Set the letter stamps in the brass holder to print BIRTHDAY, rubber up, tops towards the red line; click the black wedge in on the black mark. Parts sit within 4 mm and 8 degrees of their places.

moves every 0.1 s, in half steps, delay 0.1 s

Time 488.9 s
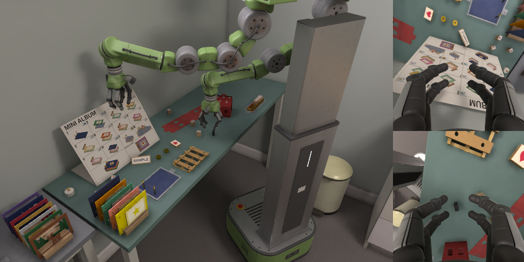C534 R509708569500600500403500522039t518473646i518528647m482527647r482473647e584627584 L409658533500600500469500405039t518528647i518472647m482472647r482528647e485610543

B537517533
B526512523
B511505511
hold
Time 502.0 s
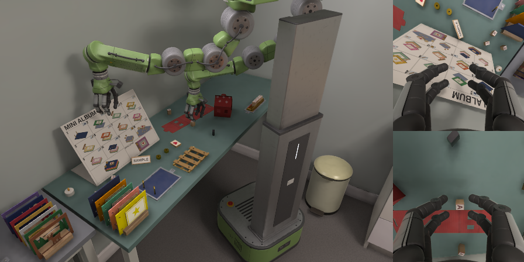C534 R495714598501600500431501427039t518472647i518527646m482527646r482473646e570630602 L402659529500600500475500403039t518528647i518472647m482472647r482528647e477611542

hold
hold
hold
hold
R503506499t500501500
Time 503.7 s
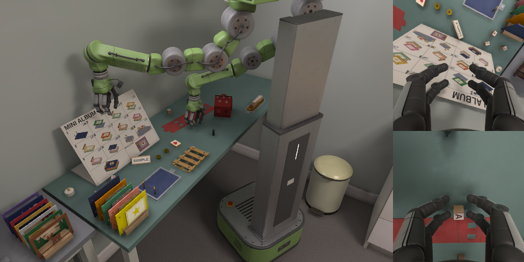C534 R495723598499600500431500428031t518477646i518524646m482523646r482476647e568631602 L402658529500600500475500403039t518528647i518472647m482472647r482528647e477610542

Rr500505500
Rt500504500i500495500m500496500r500505500
Rt500500501i500499500m500499500r500502500
Rt500504499i500493498m500494498r500507498
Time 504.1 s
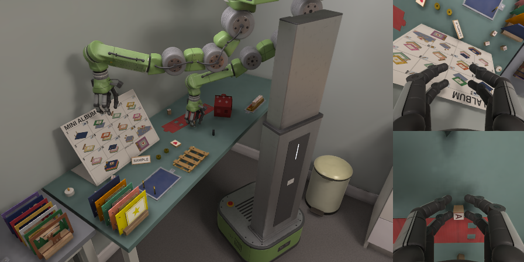C534 R495723598499600500431500428021t518481646i518518646m482519646r482482647e568631602 L402658529500600500475500403039t518528647i518472647m482472647r482528647e477610542

Rt500509497i500487495m500487495r500514495
Rt500513495i500481493m500481493r500520492
Ri500486494
Rt500494503i500510504m500500501r500499501
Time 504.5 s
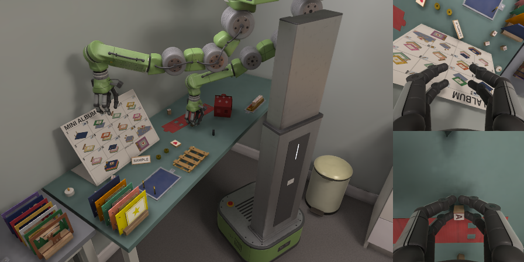C534 R495723598499600500431500428000t518491643i518504641m482517645r482484646e568631602 L402658529500600500475500403039t518528647i518472647m482472647r482528647e477610542

hold
Rm500499501
Ri500505502
hold
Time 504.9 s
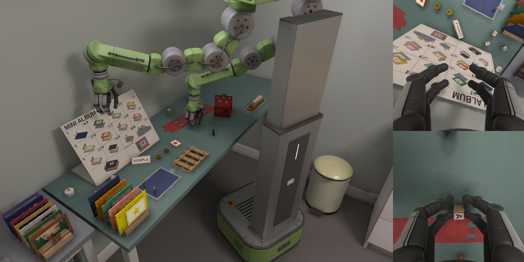C534 R495723598499600500431500428017t518484646i518517647m482518647r482482647e568631602 L402658529500600500475500403039t518528647i518472647m482472647r482528647e477610542

Rm500498500
Rm500497500
R506498499r500501499
Rm500497499
Rr500502499
hold
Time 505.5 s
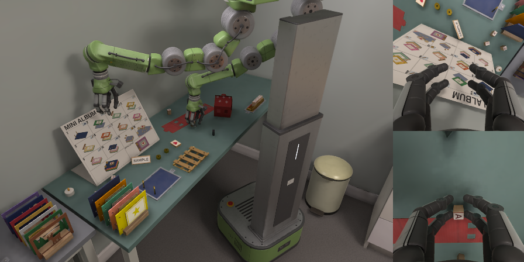C534 R495723598499600500431500428017t518484646i518517647m482517647r482481647e568631602 L402658529500600500475500403039t518528647i518472647m482472647r482528647e477610542

Rr500503499
R504494501
R504488501r500504499
R503478499
R503466499r500504499
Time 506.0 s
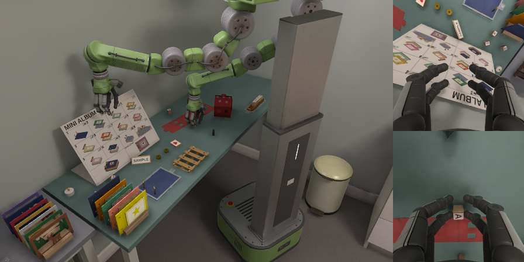C534 R496722598499600500431500427017t518484646i518517647m482517647r482482647e569632602 L402658529500600500475500403039t518528647i518472647m482472647r482528647e477610542

R512452501500504500500m500497499r500504499
R522442503500510500500
R552452509498522499500r500504499
R591474519498534499500m500497498e593536510
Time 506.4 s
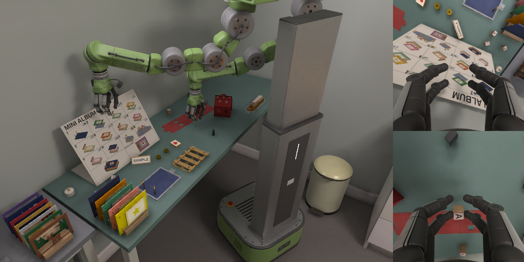C534 R498711598499600500427499431017t518484646i518517647m482517647r482482647e577633603 L402659529500600500475500403039t518528647i518472647m482472647r482528647e477610542

R620492524501542498500r500505499e616546511
R628500525501548498500m500496498
R628504525499554497500m500496499
R625506523499556497500
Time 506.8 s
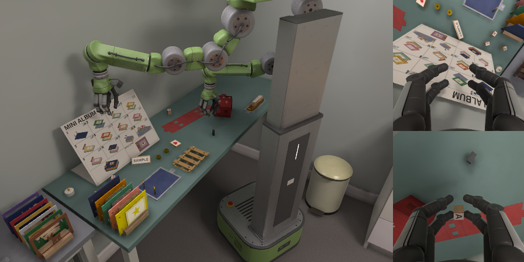C534 R526709604499600500407499463017t518484646i518517647m482518646r482483647e604641605 L402658529500600500475500403039t518528647i518472647m482472647r482528647e477610542

R622504523499558497500
R622506523499560497500
R619506531501560498500m500495499
R614504546501558498500
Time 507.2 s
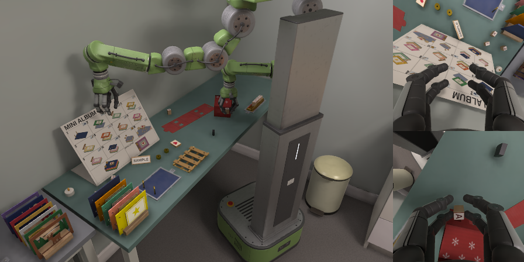C534 R548710609499600500400499500017t518484646i518517647m482518647r482483647e629641605 L402659529500600500475500403039t518528647i518472647m482472647r482528647e477610542

R603504566500556500500
R589504585498552499500m500495499
R577504596499548497500
R572504600501542498500m500494498
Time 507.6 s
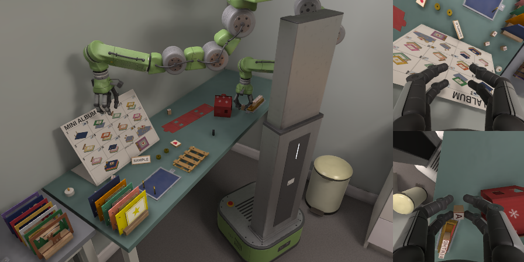C534 R569711624499600499408500539017t518484646i518517647m482518647r482483647e642638599 L402658529500600500475500403039t518528647i518472647m482472647r482528647e477610542

R564504587503532499500r500505498
R550502568503520499500
R536502546
R522502527502502497500
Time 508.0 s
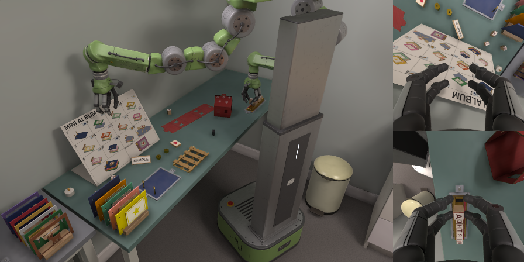C534 R581711641499600499418500557017t518484646i518517647m482517647r482483647e641638593 L402658529500600500475500403039t518528647i518472647m482472647r482528647e477610542

R511500512
R504500505
R502500501
hold
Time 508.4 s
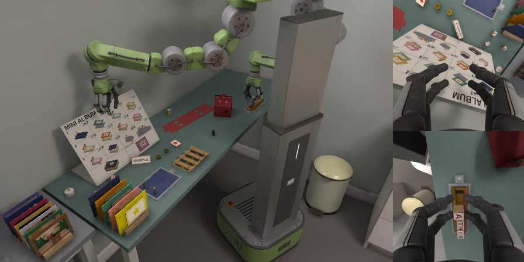C534 R583712644500600500418501558017t518484646i518517647m482517647r482483647e640639594 L402658529500600500475500403039t518528647i518472647m482472647r482528647e477610542

Rr500506498
hold
hold
Rm500494498
hold
R500500500
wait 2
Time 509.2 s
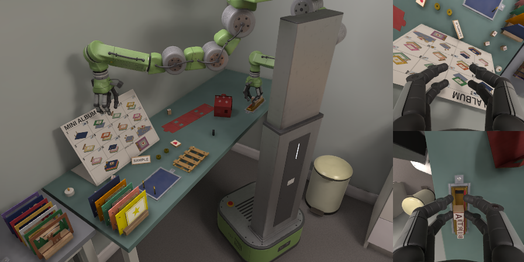C534 R582712644501600500418501558017t518484646i518517647m482517647r482483647e640639594 L402658529500600500475500403039t518528647i518472647m482472647r482528647e477610542

hold
R502506501
R502512504501500503500
R502518504
R502522504
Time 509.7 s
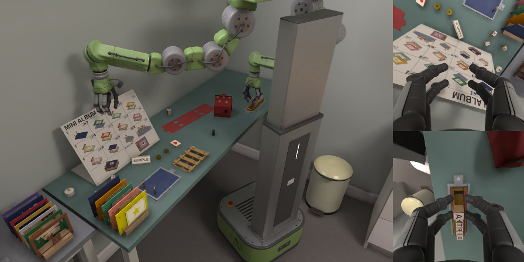C534 R582714644500600500418500558017t518484646i518517647m482517647r482483647e639640594 L402658529500600500475500403039t518528647i518472647m482472647r482528647e477610542

R503524502m500493498r500507498
R503522502
R503518502
R504518501
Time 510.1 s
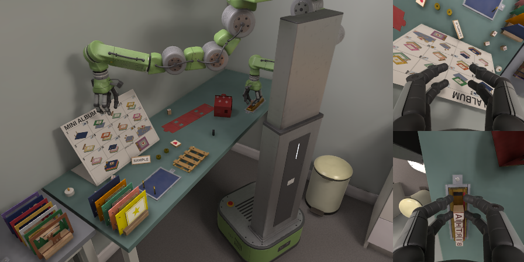C534 R582718645500600500418500558017t518484646i518517647m482517647r482483647e639641594 L402658529500600500475500403039t518528647i518472647m482472647r482528647e477610542

R503514499
R501510498
R501506498
R503504499
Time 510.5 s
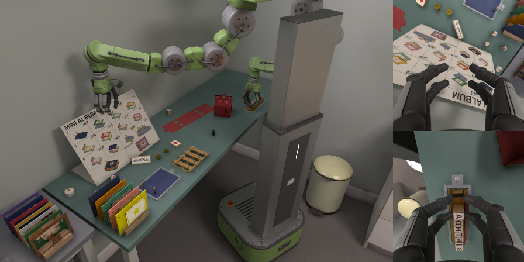C534 R582721645500600500418500558017t518484646i518517647m482517647r482483647e638642595 L402658529500600500475500403039t518528647i518472647m482472647r482528647e477610542

hold
hold
Rt500497500i500503500m500496498r500504498
Rt500493500i500506500m500501499r500500498
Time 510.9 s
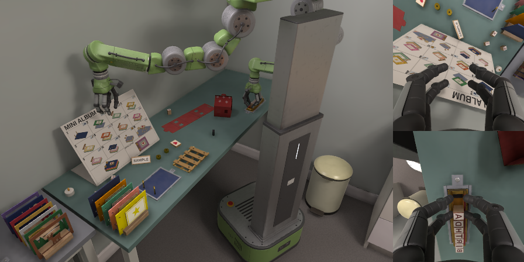C534 R582722645500600500418500558018t518483647i518517647m482517647r482483647e638642594 L402658529500600500475500403039t518528647i518472647m482472647r482528647e477610542

Rt500494500m500502499r500499498
Rm500503499r500498499
Rr500498500
Rm500503500r500497501
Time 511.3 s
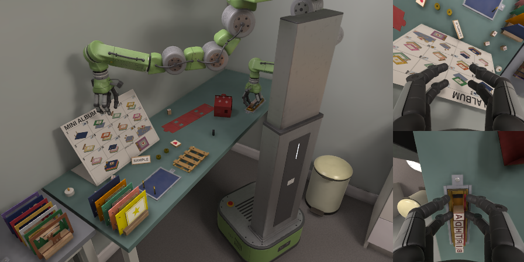C534 R582722645500600500418500558029t518477647i518523647m482520645r482481645e638642594 L402658529500600500475500403039t518528647i518472647m482472647r482528647e477610542

Rm500503501r500497501
Rr500497501
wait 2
R502494501t500496500i500505500m500505500r500495500 L514504512500502500500
R502486501 L528512529500506500500
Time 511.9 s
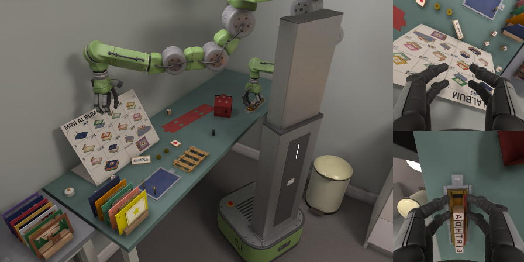C534 R582722645500600500418500558030t518477647i518523647m482522646r482477646e638642594 L402658529500600500475500403039t518528647i518472647m482472647r482528647e478611542

R503474499 L549524556500512500500
R503462502 L566534577500516500500
R503458521500496500500t500499500 L576540591500520500500
R502462543500492500500 L579542593500524500500
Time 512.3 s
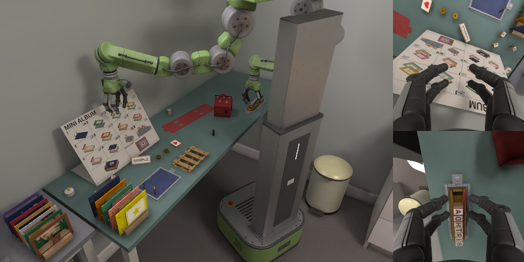C534 R582715646500600500418500557038t518473647i518527647m482527646r482473646e638640594 L413665543499600500465500406039t518528647i518472647m482472647r482528647e491621550

R499476579500486500500 L581544594501528498500
R500492609500478500500 L579546593501528498500
R510498623500472500500 L578546595501530498500
R527498620500468500500e453518572 L580546596501532498500e538518516
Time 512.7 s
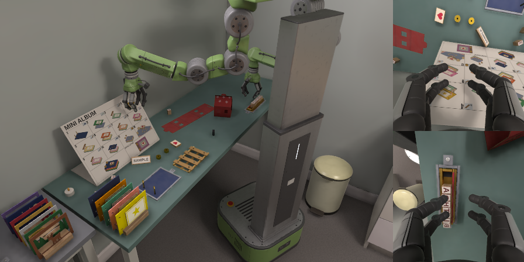C534 R582711664499600500411499546039t518472647i518528647m482527646r482473646e627642605 L430674563499600500447500415039t518528647i518472647m482472647r482528647e507631557

R561494602501466498500 L581546594501532498500
R592490582501468498500 L578546595500532500500
R606490568503472499500 L560550599500532500500
R603490558503476499500 L540554605501532498500
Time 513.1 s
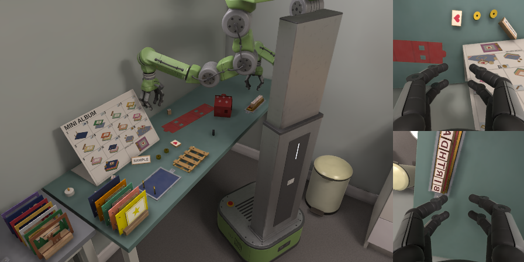C534 R596710686499600499403500524039t518472647i518528647m482527646r482473646e624644614 L446685584500600499428499430039t518528647i518472647m482472647r482528647e519637562

R582492546501482498500 L526558610503530499500
R557494534501490498500 L515560612502528501500
R536496522e503498509 L511562614502528501500e478520546
R520498509 L511558614503526499500
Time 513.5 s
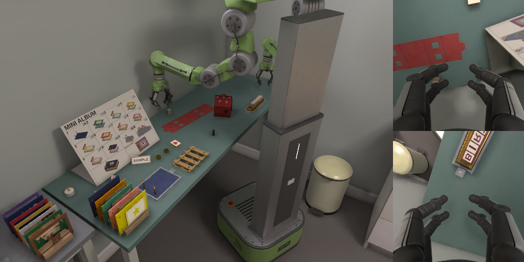C534 R612708695499600500401499513039t518472647i518528647m482527646r482473646e625643619 L451698608500600499415499448039t518528647i518472647m482472647r482528647e516641570

R509498501 L512556610503522499500
L512550603503518502500
L510542584503510502500
L507528561503504499500
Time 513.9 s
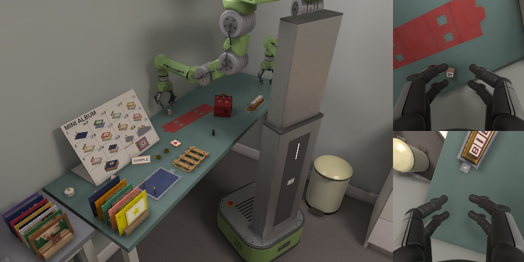C534 R614708696500600500401500513039t518472647i518528647m482527646r482473646e625643619 L454710631500600499408500462039t518528647i518472647m482472647r482528647e511641582

L502516536
L500508517
L499502504502500501500
hold
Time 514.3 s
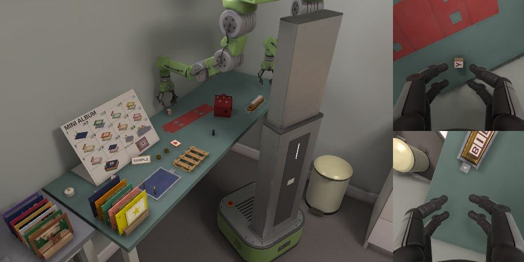C534 R614708696500600500401500513039t518472647i518528647m482527646r482473646e625643619 L454714638501600499407500463039t518528647i518472647m482472647r482528647e509640585

L501498498
hold
hold
hold
hold
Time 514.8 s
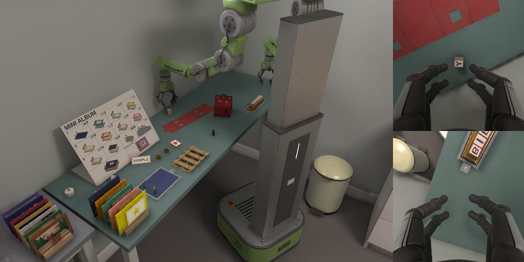C534 R614708696500600500401500513039t518472647i518528647m482527646r482473646e625643619 L454714638500600500407500463039t518528647i518472647m482472647r482528647e509640585

L500498500
R499498497
hold
hold
hold
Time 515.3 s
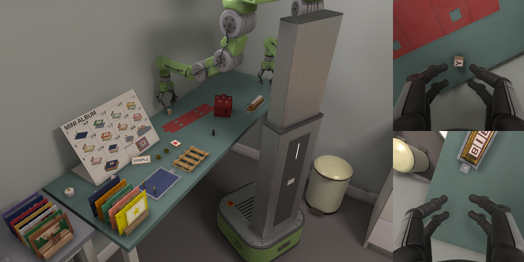C534 R613708696500600500401500513039t518472647i518528647m482527646r482473646e625643619 L454714639500600500407500463039t518528647i518472647m482472647r482528647e509640586

L501506498t500499500i500502500m500502500r500499500
L502516501t500495499i500507498m500508498r500493499
L501526503t500497500i500503500m500503500r500498500
L499532502502502501500t500497499i500504499m500505499r500496499
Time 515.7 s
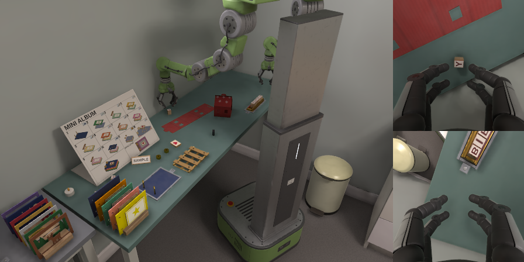C534 R613708696500600500401500513039t518472647i518528647m482527646r482473646e625643619 L454717639500600500407500463032t518524646i518477646m482477646r482524646e509640586

L500530500t500492498i500511497m500511497r500489497
L501526498t500500501i500499500m500499500r500500501
L501516498t500502501i500497501r500503501
L501506498
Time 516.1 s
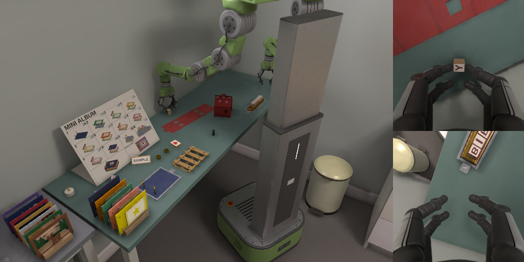C534 R613708696500600500401500513039t518472647i518528647m482527646r482473646e625643619 L454723639500600500407500464028t518522647i518479646m482479646r482521646e508640587

L501500498
hold
Lt500497500i500502500m500502500r500498500
Lt500491500i500508500m500508500r500492500
Lt500498500i500502500m500502500r500498500
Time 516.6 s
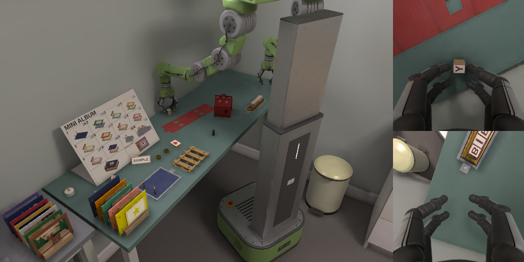C534 R613708696500600500401500513039t518472647i518528647m482527646r482473646e625643619 L454723639500600500407500464026t518520647i518479646m482479646r482522646e508640587

Lt500494498i500509498m500509498r500491498
Lt500496500i500503500m500503500r500497500
Li500504501m500504501r500496501
Lt500502500i500498500m500502501r500497501
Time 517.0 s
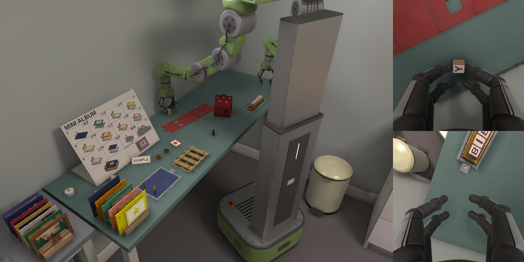C534 R613708696500600500401500513039t518472647i518528647m482527646r482473646e625643619 L454723639500600500407500464019t518517647i518482647m482484646r482516646e508640587

Lt500496498i500508497m500505498r500494498
Lt500490495i500516493m500512494r500488494
Lt500486494i500520492m500516492r500484492
Lr500488494
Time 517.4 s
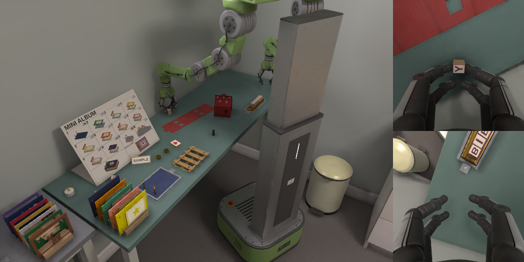C534 R613708696500600500401500513039t518472647i518528647m482527646r482473646e625643619 L454723639500600500407500464017t518516646i518484646m482494642r482506642e508640587

Lt500486495
Lm500508497
hold
hold
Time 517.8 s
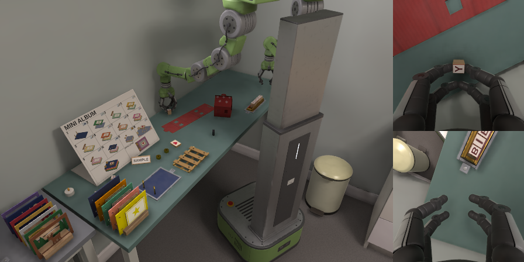C534 R613708696500600500401500513039t518472647i518528647m482527646r482473646e625643619 L454723639500600500407500464016t518516646i518483646m482494642r482506642e508640587

L501492498
L501484498
L501472498
L503460499500502500500
L509446501500512500500
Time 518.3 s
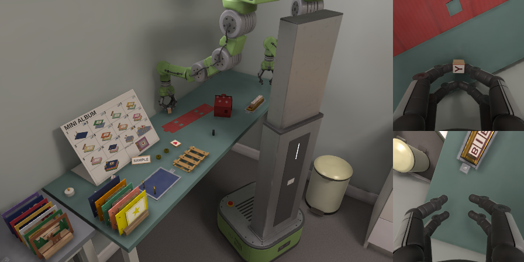C534 R613708696500600500401500513039t518472647i518528647m482527646r482473646e625643619 L454719639500600501407500464016t518516646i518483646m482494642r482506642e509640586

L521440505500528500500
L551456511498546499500
L581478519498562499500
L592490524498570499500
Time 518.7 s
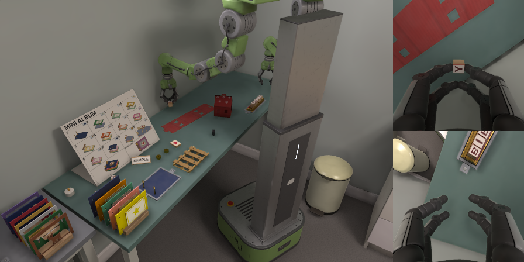C534 R613708696500600500401500513039t518472647i518528647m482527646r482473646e625643619 L461709641500600500401500489016t518516646i518483646m482494642r482506642e516641584

L591492526500574500500
L585494524500576500500
L582494522498576499500
L576492523499576497500
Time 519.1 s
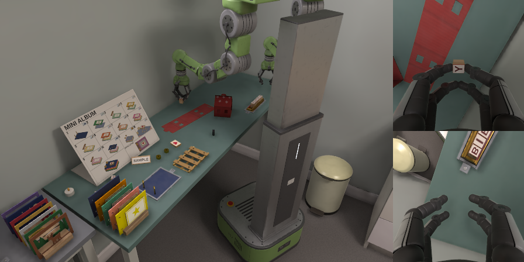C534 R614708696500600500401500513039t518472647i518528647m482527646r482473646e625643619 L481707647499600500410499543016t518516646i518483646m482494642r482506642e524642582

L573492524501578498500
L572492522501578498500
L572490522499578497500
L570490521498578499500
